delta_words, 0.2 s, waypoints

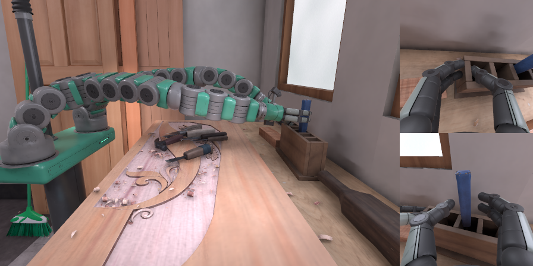R 353 152 788, 97 14 19, 20 -5 -98, 42, tips 0 -30 146, 12 29 146, -12 29 147. L 366 215 914, 75 60 -28, -18 -23 -96, 9, tips 0 14 145, 12 -11 147, -12 -13 147. Camera 333, 0 26 96, 100 1 0

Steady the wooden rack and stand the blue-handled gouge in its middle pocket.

R left 17 up 8 near 4 tipaway 0 close 9t500505500i500496501m500495500 L right 0 tipaway 0 open 2t500501500i500499500m500499500
